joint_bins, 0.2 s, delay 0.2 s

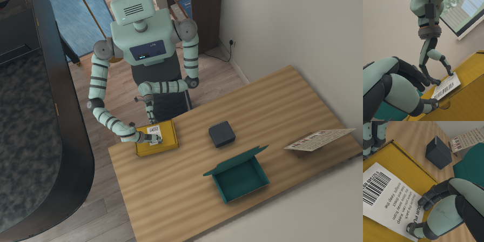R joints 61 38 -42 79 108 -82 -18, 557 -93 87, 0 1 -100, 18 98 1, 33, tips 12 16 104, 18 62 105, 3 63 105. L joints 44 4 -72 103 -8 -121 122, 434 -84 104, 71 -2 -71, -71 -10 -70, 24, tips 13 -21 104, 18 -57 105, 4 -58 105. Torso joints 223. Base. Camera 987 101 1250, -40 -1 -92, 21 97 -11

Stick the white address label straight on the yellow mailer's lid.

119 137 127 152 124 132 140 116 128 128 128 128 129 129 128 126 128 126 149 140 159 138 125 116 189 128 131 128 128 125 128 128 125 128 128 128 128 128
